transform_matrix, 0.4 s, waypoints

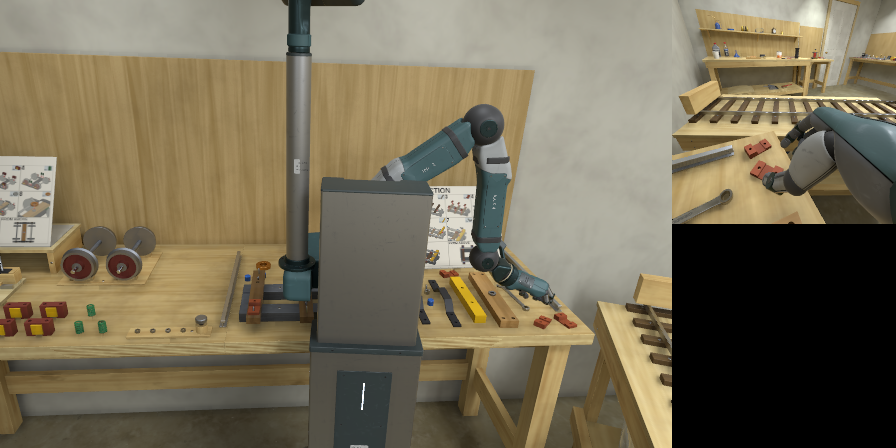R 112 -501 93, 48 -42 -77, -60 -80 7, 28, tips 15 17 124, 15 77 125, 6 44 74. Base. Camera -1102 87 781, 93 0 -37, 1 -100 4
matrix: 0.642 -0.596 0.483 0.112 -0.423 -0.800 -0.425 -0.501 0.639 0.068 -0.766 0.093; gripper: 0.028; thumb: 0.015 0.017 0.124; index: 0.015 0.077 0.125; middle: 0.006 0.044 0.074
base: 0.000 0.000 0.000

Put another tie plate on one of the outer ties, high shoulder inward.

matrix: 0.506 -0.706 0.495 0.078 -0.503 -0.708 -0.496 -0.497 0.701 0.002 -0.713 0.055; index: 0.015 0.076 0.125
